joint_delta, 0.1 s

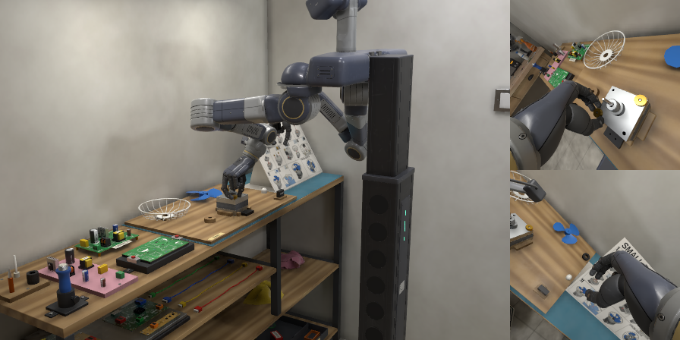R joints 68 41 -60 129 43 -101 13, 406 -237 1041, 0 0 -100, 98 21 0, 29, tips 15 25 124, 24 69 125, 6 69 125, -10 41 66, -21 39 59. L joints 9 81 -112 98 61 -103 155, 405 80 910, 0 0 -100, -51 -86 0, 18, tips 16 -31 124, 24 -64 125, 7 -64 125, -10 -40 60, -22 -40 54. Torso joints 637. Base. Camera -680 1646 1476, 52 -82 -24, -84 -53 -2

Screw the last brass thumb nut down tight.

R497504504500504497503501t500500500i500500501m500500500r500500500l499500500 L478485536426580453601494t499496500i500502500m500502500r500500506l501501505 T498 B500500500
